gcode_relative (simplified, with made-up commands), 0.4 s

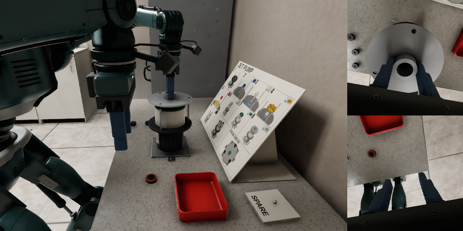R 392 -266 217, 0 1 -100, 1 -100 -1, 50. L 493 34 199, 0 0 -100, 1 -100 0, 41. Base. Camera 462 -614 404, 6 92 -40, 100 -6 0

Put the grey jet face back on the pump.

T2 G91 G1 X0.3 Y-0.1 Z-10.4 A0.0 B0.0 C0.0 S35.5
